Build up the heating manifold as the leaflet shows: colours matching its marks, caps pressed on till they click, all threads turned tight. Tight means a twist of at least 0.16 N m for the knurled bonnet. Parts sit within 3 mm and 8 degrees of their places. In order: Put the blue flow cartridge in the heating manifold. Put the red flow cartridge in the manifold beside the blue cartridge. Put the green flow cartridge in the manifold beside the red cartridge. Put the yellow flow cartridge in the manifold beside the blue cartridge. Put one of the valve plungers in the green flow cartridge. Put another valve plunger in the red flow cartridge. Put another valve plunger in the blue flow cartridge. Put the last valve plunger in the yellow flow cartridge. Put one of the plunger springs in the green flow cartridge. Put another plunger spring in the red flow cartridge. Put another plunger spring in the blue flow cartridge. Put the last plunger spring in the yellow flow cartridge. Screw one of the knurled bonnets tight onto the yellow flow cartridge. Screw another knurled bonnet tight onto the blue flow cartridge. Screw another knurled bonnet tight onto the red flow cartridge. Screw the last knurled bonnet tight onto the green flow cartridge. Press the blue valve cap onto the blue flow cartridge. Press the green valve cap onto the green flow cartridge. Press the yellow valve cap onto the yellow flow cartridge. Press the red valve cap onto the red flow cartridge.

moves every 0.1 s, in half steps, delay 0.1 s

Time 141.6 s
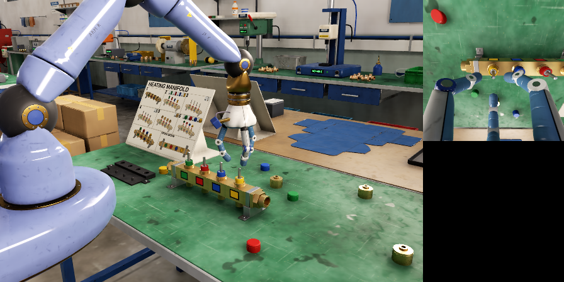C517 R517586492500600500472500596048t500467646i528515647m473516647e454478466

hold
hold
B500499500
B502492500
B506480500
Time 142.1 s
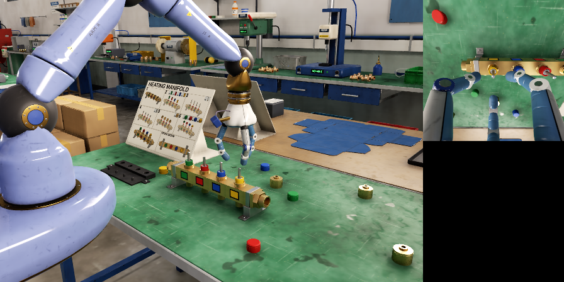C517 R517586492500600500472500596052t500466646i530516647m470517646e454478466

B510467500
B513456500
B516448500
B517444500
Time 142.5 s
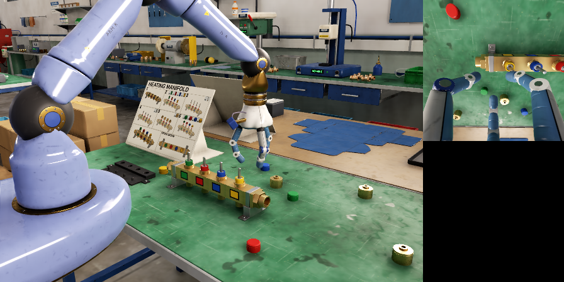C517 R529586486500600500472500596052t500466646i530516647m470517646e467478460

B517445499
B515448499
B513457500
B510469500
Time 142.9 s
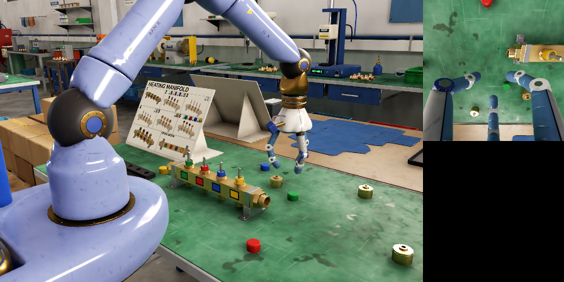C517 R551586474500600500472500596052t500466646i530516647m470517646e489478449

B505483500
hold
hold
hold
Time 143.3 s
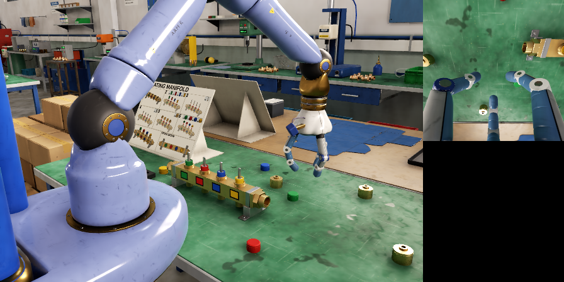C517 R559586470500600500472500596052t500466646i530516647m470517646e497478445

R503500499
hold
hold
hold
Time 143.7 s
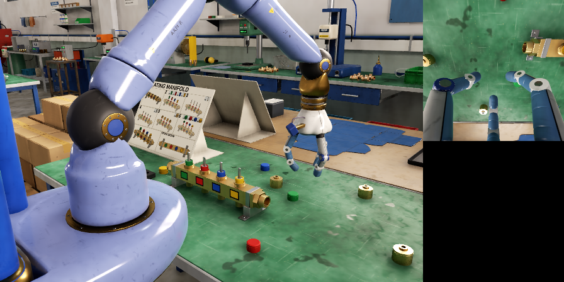C517 R559586470500600500472500596052t500466646i530516647m470517646e497478445

hold
R515506485
R530514471
R545520454
R556524444
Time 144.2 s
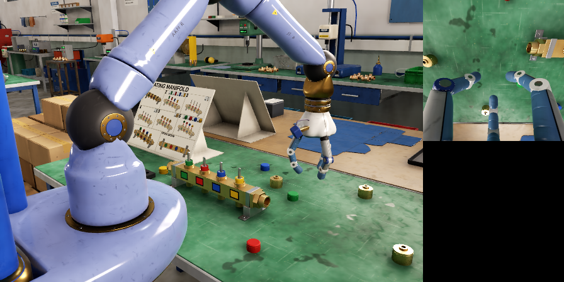C517 R562588467500600500472500596052t500466646i530516647m470517646e499480444

R566530433
R573534428
R574534426
R575534425
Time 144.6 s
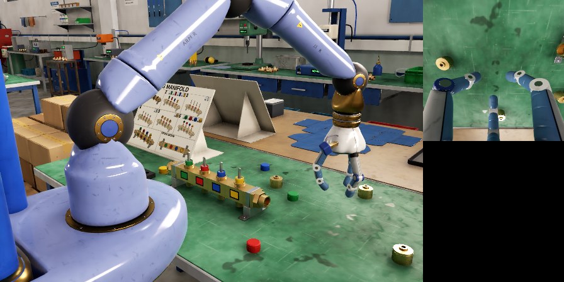C517 R576594453499600500472500596052t500466646i530516647m470517646e510487438

R575534425
R572534426
R562532436
R554532447e534556475
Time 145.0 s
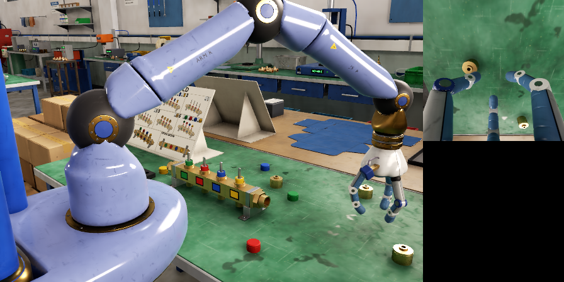C517 R592601437499600500472500596052t500466646i530516647m470517646e522499430

R537528465501500498500e524544486
R520526479
R510516490
R504508497
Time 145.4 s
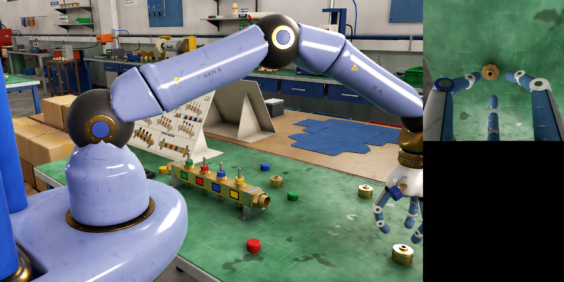C517 R600608428499600500472500596052t500466646i530516647m470517646e528509426

R500504500
hold
hold
hold
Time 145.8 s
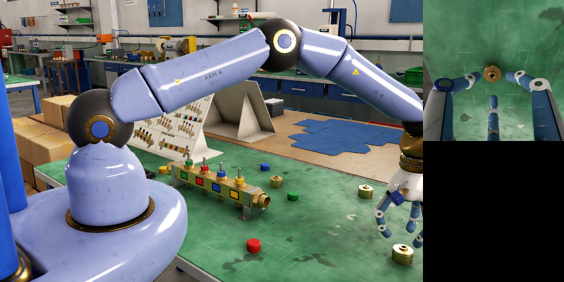C517 R601609428500600500472500596052t500466646i530516647m470517646e528510426

R499510497t500505500i495497499m504498500
R497520494
R497530494t500504500i495498500m504498500
R497534496t500504500i496498500m504498500
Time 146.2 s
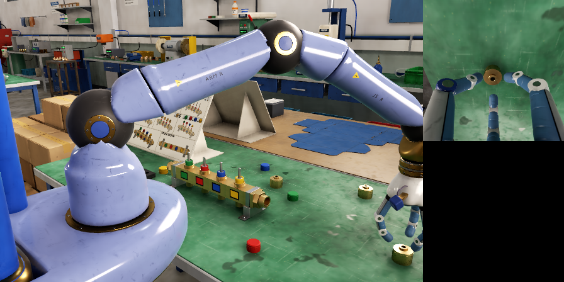C517 R601612427500600500472500596044t500470646i526514646m473516646e529511425

R499532497t500504500i496498500m504498500
R499526497t500504500i496498500m504498500
R500514500t500499500i496498500m504497500
R499508502t500501500i498499500m501499500
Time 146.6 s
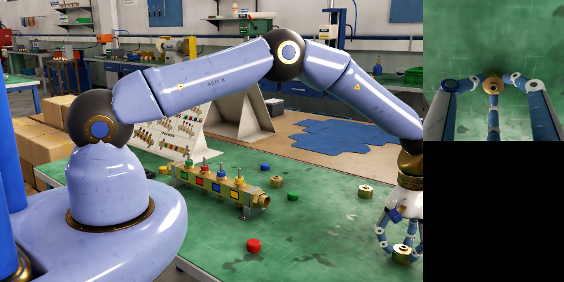C517 R600618427500600500472500596037t500474647i522513647m477514647e530515425

Rt500506498i493496497m507496497
Rt500512496i487493494m512493494
Rt500514495i484491492m516491493
R500498500m515491493
R497488501t500513495
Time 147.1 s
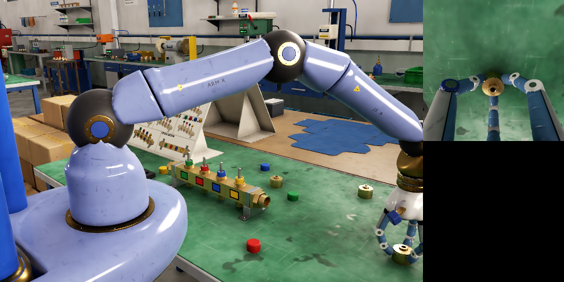C517 R600619427500600500472500596034t500475646i521512646m478513646e530515425

R494476503
R481464515
R467456528
R448456542
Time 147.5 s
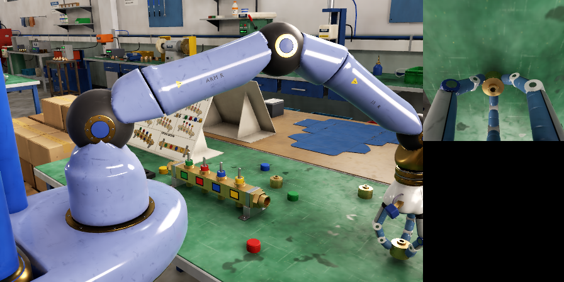C517 R598614428500600500472500596034t500475646i521512646m478513646e528510426

R430460553
R419464561
R417466564
R416466566e441444541
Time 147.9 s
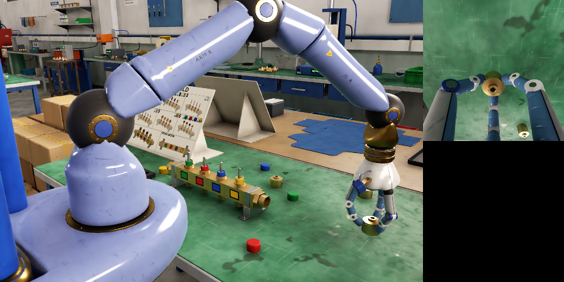C517 R584606439501600500472500596034t500475646i521512646m478513646e519495432

R414466567
R414468567
R415468565
R416468566499500502500
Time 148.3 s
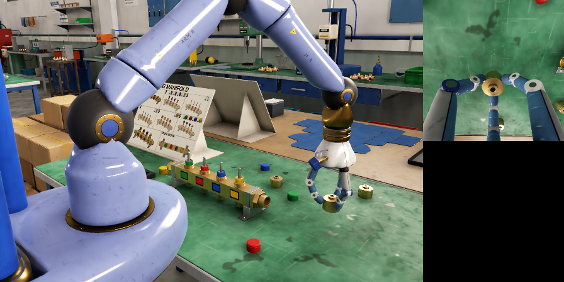C517 R566599454501600500472500596034t500475646i521512646m478513646e506483440

R414468567
R414468567i485490493m514490493
R416466566
R415466568
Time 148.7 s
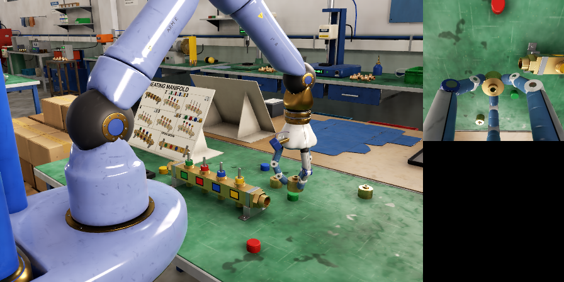C517 R547592468501600500472500596034t500475646i521512646m478513646e492475444

R415468565
R415470565
R417474564
R431498556e463498521
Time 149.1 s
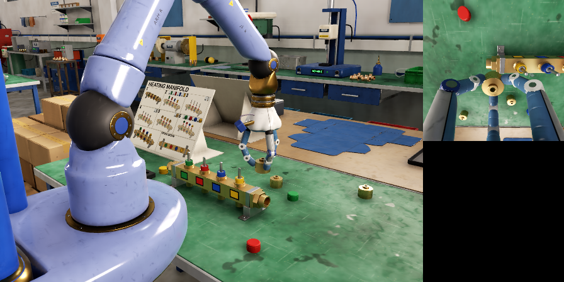C517 R529585483501600500472500596034t500475646i521512646m478513646e480469446

R448524540
R471534523
R488530509
R497520501
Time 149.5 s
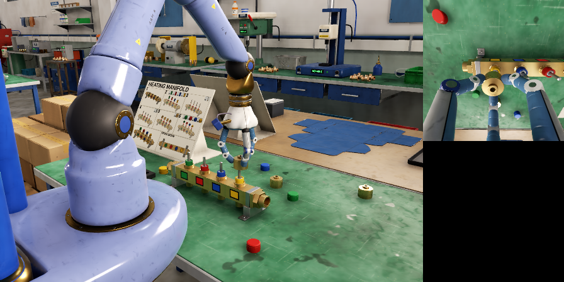C517 R517589492500600500472500596034t500475646i521512646m478513646e474470451

R498510499
R498504499
hold
hold
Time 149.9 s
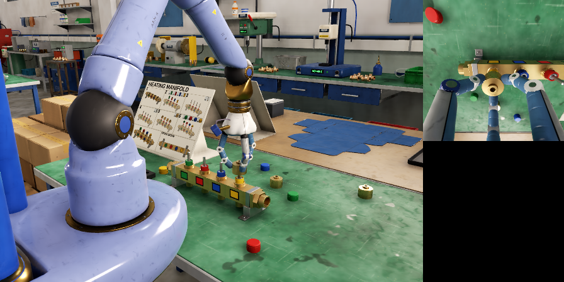C517 R516592492500600500472500596034t500475646i521512646m478513646e475471452

R500500500
R499504502
R498506504
R499508502
R500508500
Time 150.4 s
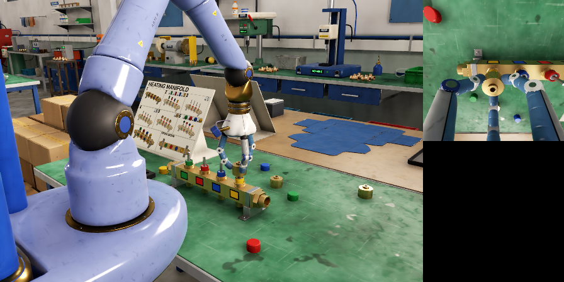C517 R516593493500600500472500596034t500475646i521512646m478513646e476472453

R500510500i486490493m514490493
R500510500
R500508500
R501508498
